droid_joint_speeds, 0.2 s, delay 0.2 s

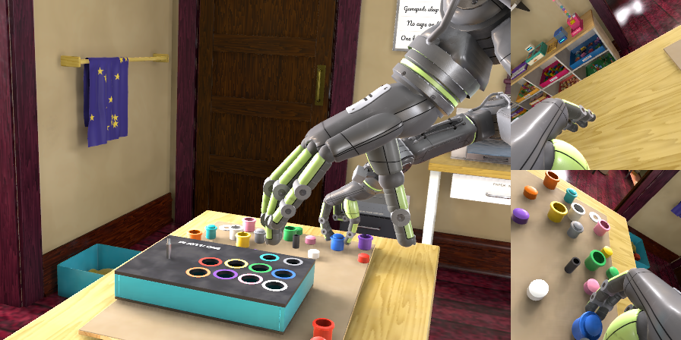R joints 77 98 -95 128 42 -64 81, 360 -454 39, 0 1 -100, 82 -58 0, 28, tips 15 24 124, 24 67 126, 6 66 126, -10 40 65, -21 39 59. L joints 101 66 -64 121 82 -97 53, 422 266 293, 0 0 -100, -100 0 0, 96, tips 15 12 123, 21 -106 124, 4 -106 125, -13 -107 122, -28 -104 102. Torso joints 372. Base. Camera 469 773 461, 6 -97 -23, -100 -8 5

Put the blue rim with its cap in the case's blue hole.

[0.12, 0.04, 0.26, 0.10, 0.31, -0.23, -0.23, 0.90, 0.000, 0.000, 0.000, 0.000, -0.013, -0.002, 0.001, -0.006, -0.004, 0.000, 0.000, -0.012, 0.001, 0.005, -0.004, 0.00, 0.00, 0.00, 0.00, 0.00, 0.00, 0.00, 0.00, 0.000, 0.000, 0.000, 0.000, 0.000, 0.000, 0.000, 0.000, 0.000, 0.000, 0.000, 0.000, 0.000, 0.000, 0.000, 0.000, 0.000, 0.000, 0.00]
